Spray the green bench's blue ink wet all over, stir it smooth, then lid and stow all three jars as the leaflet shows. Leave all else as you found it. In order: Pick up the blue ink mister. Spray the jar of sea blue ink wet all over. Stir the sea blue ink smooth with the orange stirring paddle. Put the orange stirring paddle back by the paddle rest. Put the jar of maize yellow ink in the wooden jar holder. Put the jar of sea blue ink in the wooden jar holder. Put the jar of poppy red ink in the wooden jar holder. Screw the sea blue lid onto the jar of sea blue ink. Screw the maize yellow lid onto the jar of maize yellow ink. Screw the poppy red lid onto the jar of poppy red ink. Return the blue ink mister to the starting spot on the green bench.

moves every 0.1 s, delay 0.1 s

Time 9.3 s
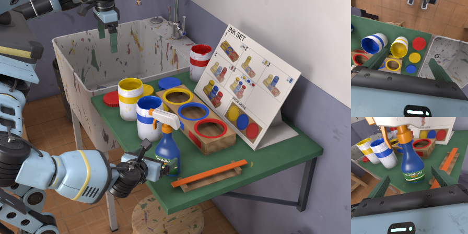C536 R486727514538535585591500459110e405667442 L440681608500600500455500590110e400659666

hold
R500500500
hold
R501501503
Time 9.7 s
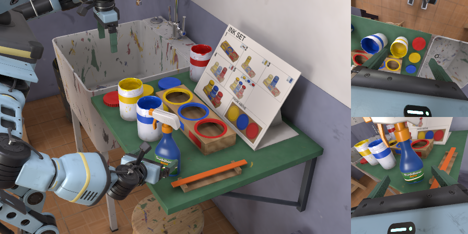C536 R486728514540535585590500457110e404668442 L440681608500600500455500590110e400659666

R503502506
R507504513
R510507519
R512510524
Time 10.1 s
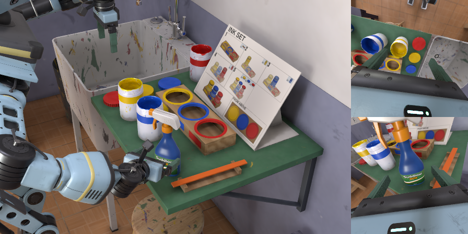C536 R488730518540535585590500457110e407669443 L440681608500600500455500590110e400659665

R512510526
R511509524
R509507519
R506505512
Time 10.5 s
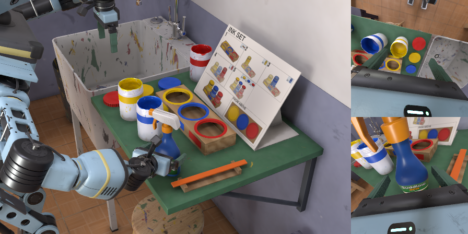C536 R493734529540535585591500458110e415674446 L440681608500600500455500590110e400659665

R503502506
R501501502
hold
hold
R500500500501500500460
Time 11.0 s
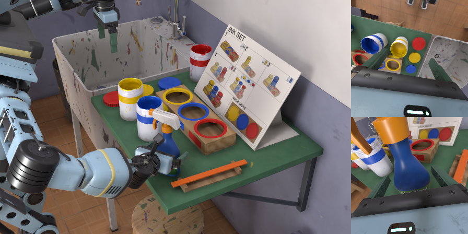C536 R494735531540535585590500457110e418676447 L440681608500600500455500590110e400659665

R500500500501500500460
R500500500500500500460
R500500500500500500460
R499500500500500500490
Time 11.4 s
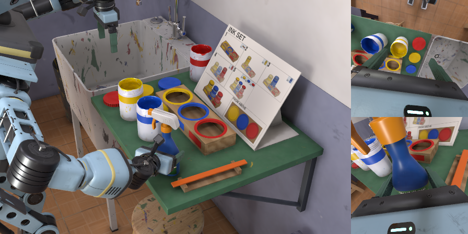C536 R494735531540534585590500457079e418676447 L440681608500600500455500590110e400659665

R500500500500500500490
R500500500500500500490
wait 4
R500495500
R500488500
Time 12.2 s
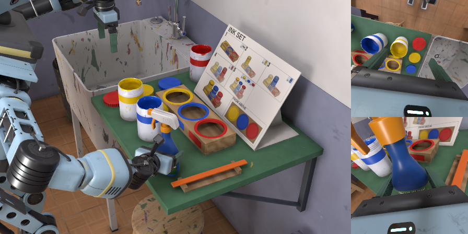C536 R494735531540534585590500457079e418676447 L440681608500600500455500590110e400659665

R500474501
R499463500
R498454500
R499452499
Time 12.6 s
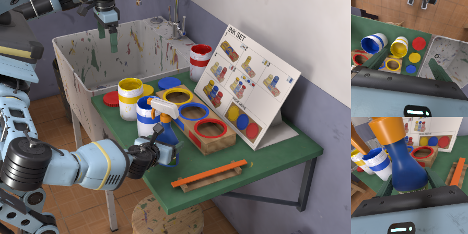C536 R494723531540534585590500457079e415673446 L440681608500600500455500590110e400659665

R500464499
R500479500
R500490501
R500496500
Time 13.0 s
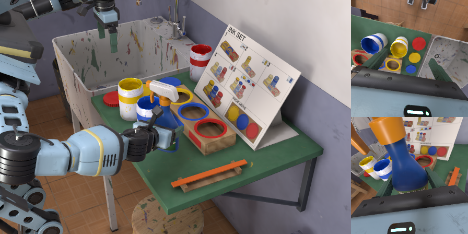C536 R494710531540534585590500457079e411667445 L440681608500600500455500590110e400659665

hold
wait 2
B500497500
B501491501
B502483501
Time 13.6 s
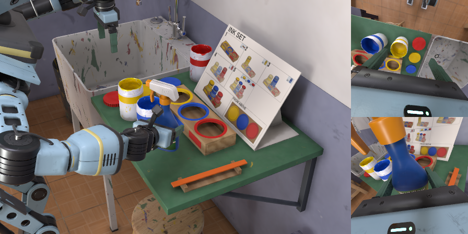C536 R494710531540534585590500457079e411667444 L440681608500600500455500590110e400659665

B503477501
B503472502
B503469502
B503467502
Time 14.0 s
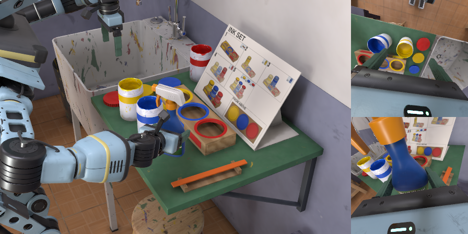C536 R500710524540534585591500457079e417667437 L446681601500600500455500589110e405659658

B504466502
B504467502
B504469502
B503472502
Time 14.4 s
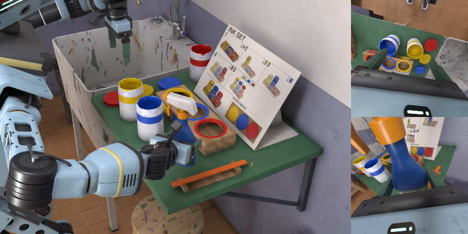C536 R508710512539534585591500458079e426667425 L453681589500600500454500589110e412659646

B502476502
B502482501
B501489501
B500495500
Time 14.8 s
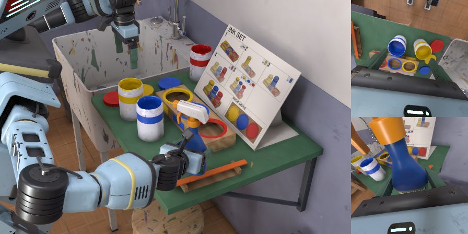C536 R514710504539534586591501459079e432667417 L459681580500600500454500589110e418659637

hold
hold
hold
hold
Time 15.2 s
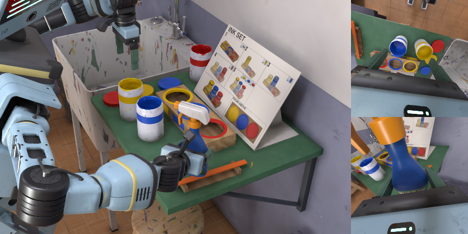C536 R514710503539534586591500459079e433667415 L459681580500600500454500589110e418659636

R500498504500499498500 L499502500498505501500e497497505
R500495510499497496500 L497503499495512502500e495493508
R499491519497495493500 L495506499491522502500e491492515
R500489526496494490500 L494508499488531502500e489490518
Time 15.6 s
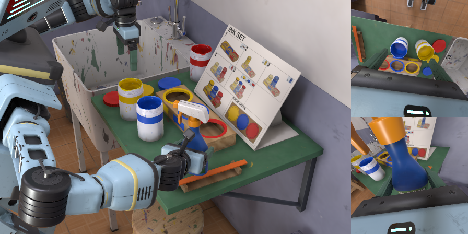C536 R515709505538534586592497460079e434668416 L459682579499600497462502592110e417658638

R500489530496492488500 L494509499485535502500e491500517
R500487531497491488500 L494507498483537501500e497516513
R500487532497492488500 L495507497481537499500e500527511
R500486532497492487500 L496505497480536496500e500530510
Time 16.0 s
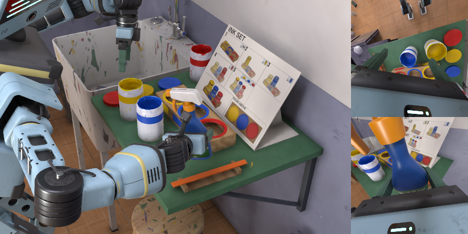C536 R515705518534533588594480472079e441671419 L457685579490597479511522597110e414658645

R500485532498491486500 L498503497479535493500e500528507
R500486532498491487500 L499503498478534491500
R501485533498492487500 L500500498478533488500
R500487533499491486500 L502499498477531486500
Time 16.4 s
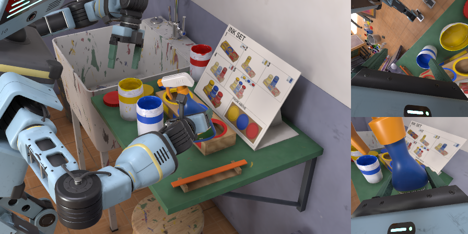C536 R515700532528531591591461485079e449679424 L456686577482588457559545567110e414671648

R499486533500491486500 L504496499476529483500
R499486533500491486500 L505496499476527481500
R500485533500492486500 L507494500476525479500
R500485533501492487500 L509493501476523476500
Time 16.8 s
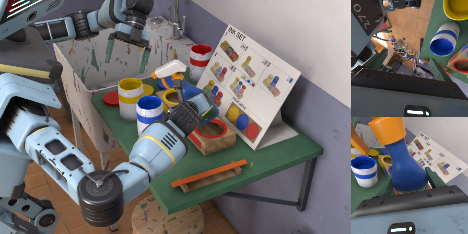C536 R516694546522528594582442498079e459687433 L457685577478575437590541517110e413683648

R500485533501491487500 L511492503476520474500e497520500
R500486533502491486500 L513491505476518472500e497518499
R499486533502491486500 L515490506477516470500
R499485533502491486500 L517489507478513469500
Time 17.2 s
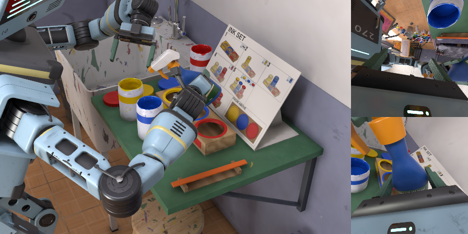C536 R516689561514523596568427507079e468693445 L462682578481557420598503478110e412692648

R500486533503492486500 L519490509479510467500
R500485533504492487500 L520489511480508466500
R499485533504491487500 L522489513481505464500
R499485533504491487500 L524488514482503463500
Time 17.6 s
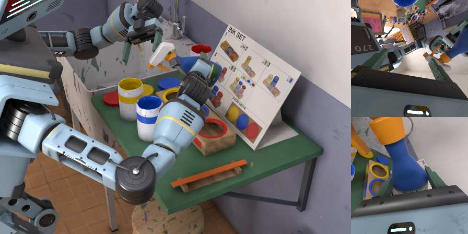C536 R516683576505517598550414512079e475697459 L470677583489536407581449470110e412699644

R500485533505492487500 L526489517484500463500
R500485533506492487500 L527489519486497462500e501503497
R500486532506492488500 L527490520488495463500e502502496
R499487530505492489500 L525490520490494466500e504502492
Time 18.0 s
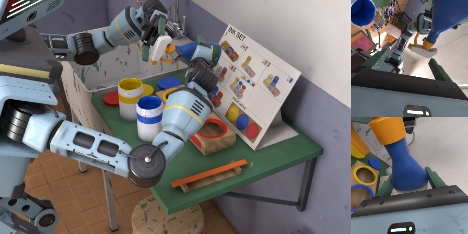C536 R516677590495510599530405512079e480701477 L482672590502515401540409487110e413702642

R499490522504494491500 L519493515493494474500
R499493513503497495500 L512495509496496484500
R500495505501499498500 L505498504498498492500
L501499501
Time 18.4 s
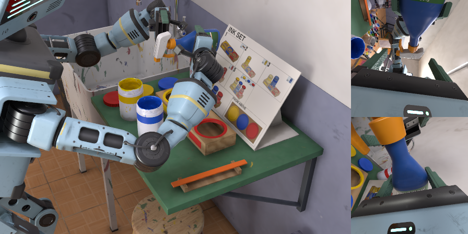C536 R516674601486506599516402508079e481701490 L490669597513501401502400500110e414702639

hold
hold
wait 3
L499499500
hold
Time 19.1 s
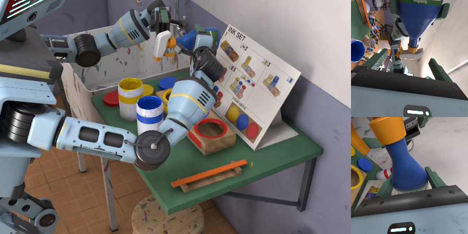C536 R516673601486506599516402508079e482701490 L490669597513500401500400500110e414702639

hold
hold
L499499497
L500498493
L501497488
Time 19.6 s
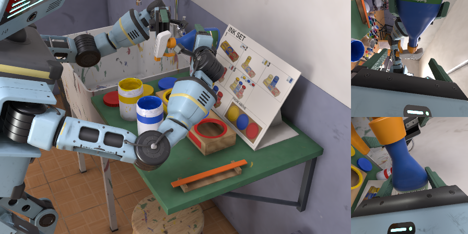C536 R516673601486506599516402508079e482701490 L490668597513500401500400500110e414702639

R500499499 L501496484
L501495479
L502496475
L503497472
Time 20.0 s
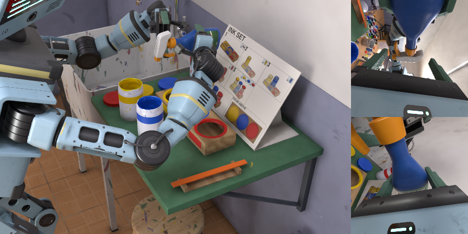C536 R516673601486506599516402508079e482701490 L491667589513500401500400500110e416703636

L503498472
L503498475501500500500
L503498481
L501497488
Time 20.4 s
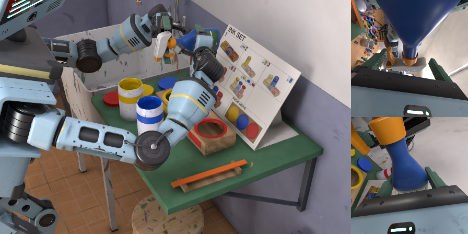C536 R516673601486506599516402508079e482701490 L492666578513500401500400500110e417704631

L501498494
L500499497
hold
hold
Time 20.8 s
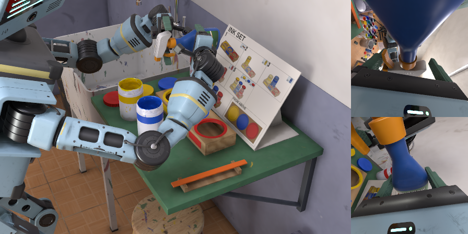C536 R516673601486506599516402508079e482701490 L493665575513501401500400500110e418703629

L500500500500500500460
L500500500500500500460
L500500500500500500460
L499498500499500499467
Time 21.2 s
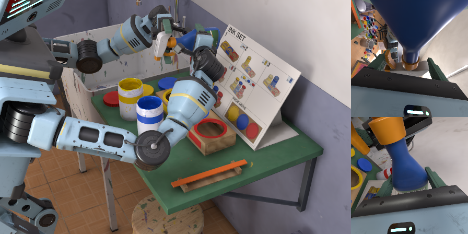C536 R516673601486506599517402508079e482700490 L493666575513501401501400499087e418703629

hold
hold
R501499500502500498500 L499499499500500501500
R501499500
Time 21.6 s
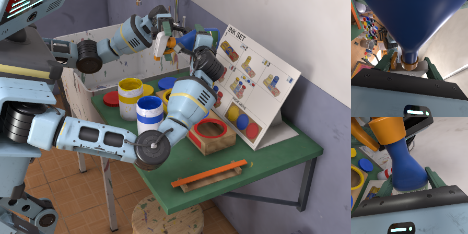C536 R516673601486507599517402509079e482700490 L493665575514500401499400499077e418703629

hold
hold
R497499498 L495498497499500501530
R493499496 L491498495
R491500495 L489498494
